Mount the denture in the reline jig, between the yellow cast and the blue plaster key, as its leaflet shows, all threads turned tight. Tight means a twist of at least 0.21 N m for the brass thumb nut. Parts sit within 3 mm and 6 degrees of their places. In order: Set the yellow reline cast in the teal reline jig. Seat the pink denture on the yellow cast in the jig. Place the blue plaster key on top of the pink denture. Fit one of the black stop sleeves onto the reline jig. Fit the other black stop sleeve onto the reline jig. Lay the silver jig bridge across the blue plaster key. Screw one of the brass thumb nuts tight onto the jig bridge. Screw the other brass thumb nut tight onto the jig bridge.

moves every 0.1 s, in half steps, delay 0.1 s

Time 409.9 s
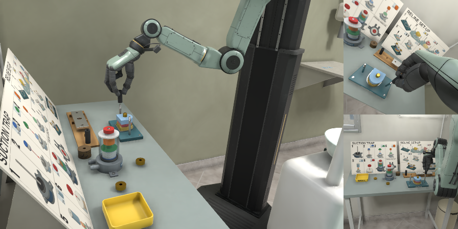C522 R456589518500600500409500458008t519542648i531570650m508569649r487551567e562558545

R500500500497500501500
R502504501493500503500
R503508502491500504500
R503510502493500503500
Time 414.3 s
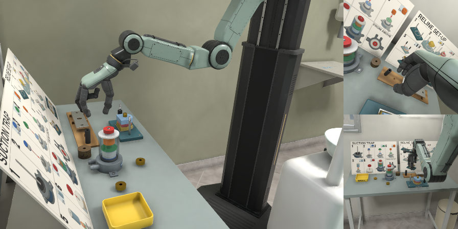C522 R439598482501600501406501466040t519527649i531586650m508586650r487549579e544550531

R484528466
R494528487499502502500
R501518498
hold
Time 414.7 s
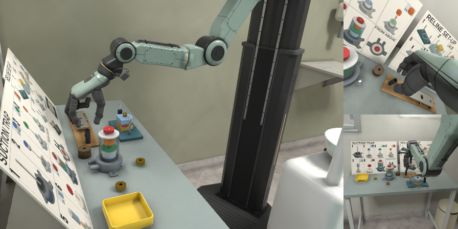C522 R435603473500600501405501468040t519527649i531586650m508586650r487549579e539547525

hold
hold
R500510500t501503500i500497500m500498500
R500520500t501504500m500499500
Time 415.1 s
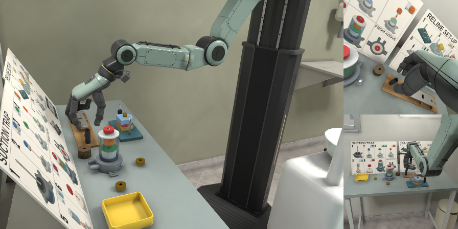C522 R435604473500600500405500468040t519527649i531586650m508586650r487549579e539547526

R500524500t501508498i499496499m500497499r500500498
R500524500t500501500i500499500m500498500r500500501
R500522500r500500501
R500520500
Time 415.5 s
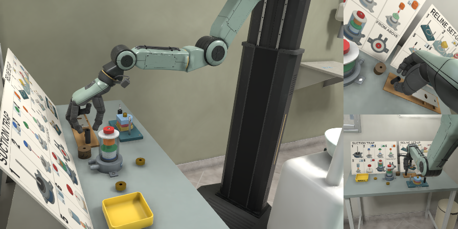C522 R435609473500600500405500468030t520533648i530582650m508583649r487549578e539547526

R500512500
Rt500499500
hold
hold
Rt500505500i500495500m500497500
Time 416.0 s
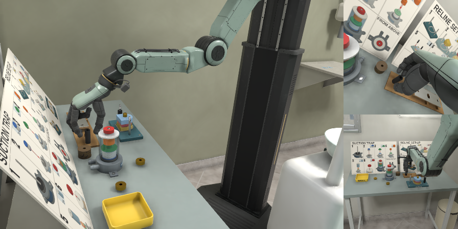C522 R435612473500600500405500468034t519530649i531583650m508583650r487549580e539547525

Rt500506500i500494500m500495500
Rt500506500i500493500m500495500
Rt500505500i500493500m500495500
Rt500505500i500493500m500495500
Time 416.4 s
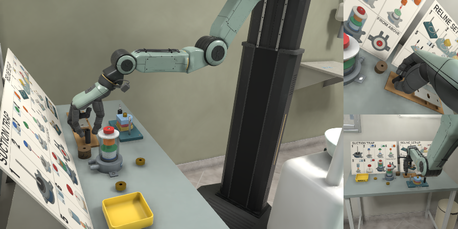C522 R435612473500600500405500468022t520535649i531576650m508578650r487549580e539547526

Rt500505500i500493500m500495500
Rt500505500i500493500m500495500
Rt500505500i500493500m500495500
Rt500501500i500498499m500495500
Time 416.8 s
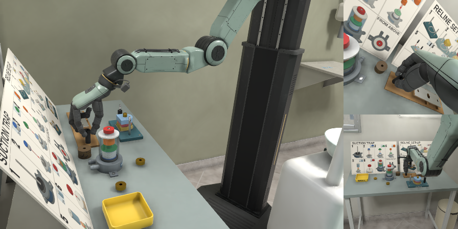C522 R435611473500600500405500468010t519541649i531568651m508572650r487549580e539547526

Ri499499499m500495500
Rt501505498i499495498m500499499
Rt501510497i499493498m500499498r500500497
R500492500t501509498i499494499m500500499r500500496
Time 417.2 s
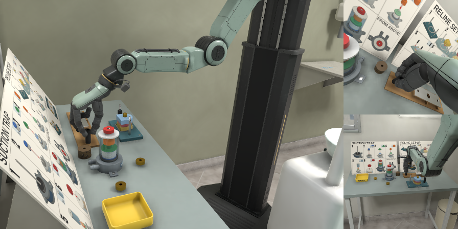C522 R435611473500600500405500468008t519540649i531567650m508569650r487549580e539547526

R500478500m500498499
R502460501r500500497
R507444504500498500500r500500497
R523436512500496500500i499494498m500497499r500500497
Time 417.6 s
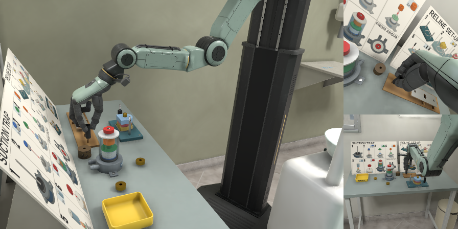C522 R435607473500600500405500468007t519542649i531566651m508570650r487549576e539547526

R547438523500496500500t502508498r500500497
R568448531501494498500t502509498i498493498r500501497
R582458538501492498500r500501497
R586466540501492498500i498494498r500501497
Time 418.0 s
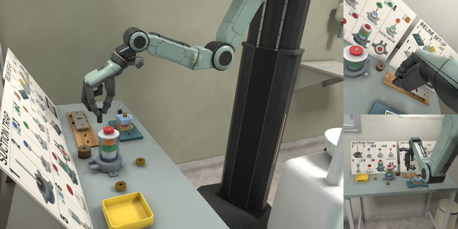C522 R444594478499600500406499465007t519542649i532566651m508570650r487549572e548552530

R581472540499494497500t502509497m500496498r500501497
R572480536499494497500
R562488530501494498500
R545500522501496498500r500501499
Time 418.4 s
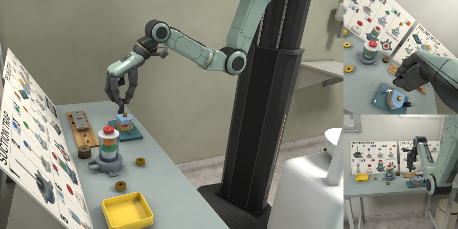C522 R464587487499600499408499460007t519542649i531566651m508570649r487550568e562558538

R526516512
R510522504501498498500
R502514501
R500504500
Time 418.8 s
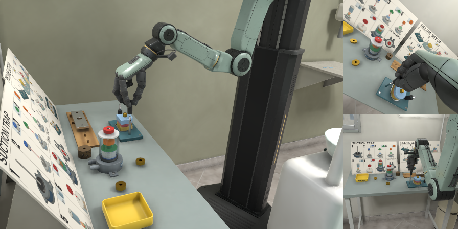C522 R469589490500600500409500458007t519542649i531566651m508570649r487551567e568559541

hold
hold
R500502500496500500500
R499506502487500499500t503509498m499497499
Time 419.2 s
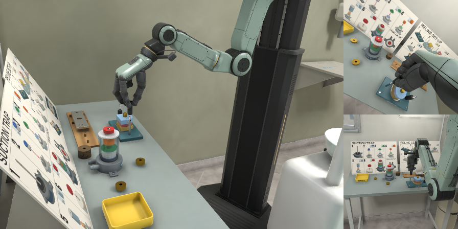C522 R469590490500600500409500458007t519542649i531566651m508570649r487551567e568559541

R501508503487500499500
R501508503493500500500
R500510500
R500512500
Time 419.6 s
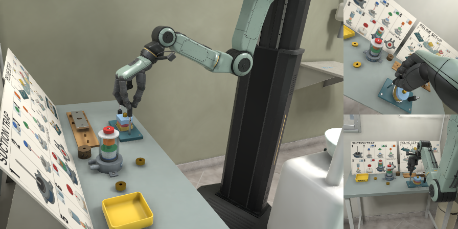C522 R469591490500600492409497458007t519542649i531566651m508569650r487551567e570560542

R500510500
R500510500
R502508501
hold
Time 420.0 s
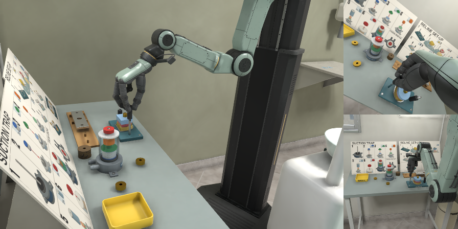C522 R469594489500600492409497458007t519542649i531566651m508569650r487551567e571560542

R500500500
hold
hold
R500514500
R500528500
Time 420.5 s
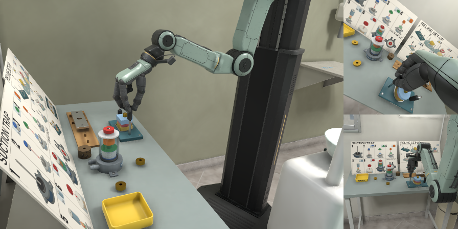C522 R469594489500600492409497458007t519542649i531566651m508569650r487551567e571560543

R500542500
R500548500
R500546500
R500540500
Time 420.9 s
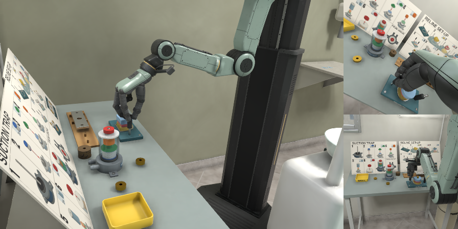C522 R469604490501600493409497458007t519542649i531566651m508569650r487551567e572560543

R502532501
R502522501
R500510500
hold
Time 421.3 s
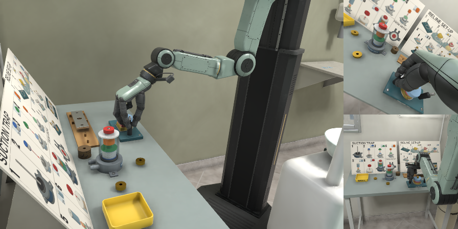C522 R469610490500600492409497458007t519542649i531566651m508569650r487551567e573560544

hold
Rt502507498i499495498m500498499
Rt501502500i500498500m500499500
Rt500499500i500501500m500501500
R500496500
R500482500t500499500i499501500m500501500
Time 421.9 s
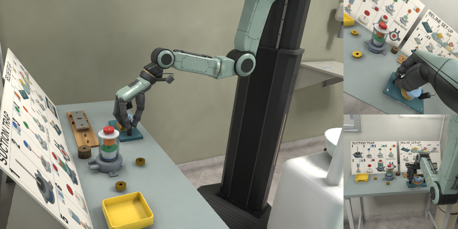C522 R469610490500600492409497458008t519541649i532567651m508570650r487551567e573560544

R500464500i500501500m500501500
R497446501504500500500t500497500i500503500m500504500
R488436504510500499500t500494500i500507499m500508500r500499503
R457448515512500500500t501492499i499511499m500510500r500497507
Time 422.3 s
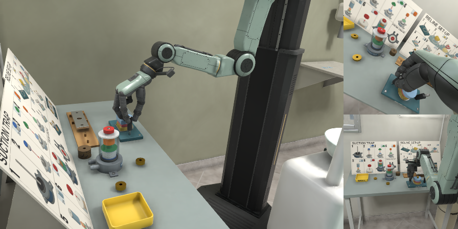C522 R469604490500600493409497458011t519539649i531568651m508571650r487551567e572560543

R424470530509500501500t501491499i499512499m500511500r500497509
R406498540t501490499i500513499m500511500r500498508
R399516543501500498500t500489500i500512500m501511500r500500505
R401522544t500489500i500512500m501511500r500500503
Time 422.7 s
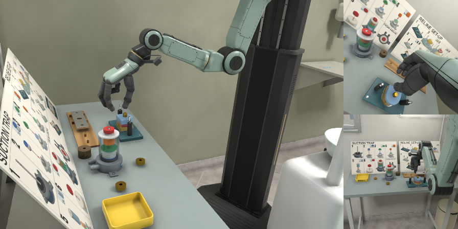C522 R454596496500600500409500458035t520529648i531582650m508585650r487548576e559557540

R401522544t500489500i500511500m500511500
R404524543t500493500m500507500r500500501
R405524542m500502500
R415526536501502503500m500499500
